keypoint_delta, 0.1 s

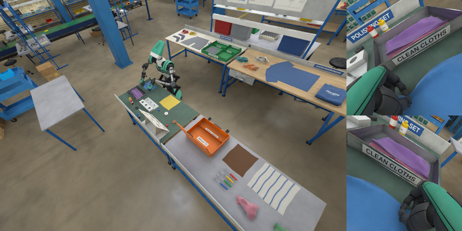R -734 1644 2071, 13 98 -13, -72 0 -69, 0, tips 17 45 120, 17 57 122, 7 43 71, -10 40 63, -21 39 57. L -602 1643 1930, -10 98 14, 77 -1 64, 0, tips 17 -38 123, 18 -53 123, 6 -45 63, -10 -42 56, -22 -42 51. Base. Camera 1656, -9 78 62, 99 12 0

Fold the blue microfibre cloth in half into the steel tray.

R499501500504500502498500496t499498501i500500501m500501500l500500500 L499502499500500500500500500t501484494i501512495m500501500r499499500l500500500 B500500500
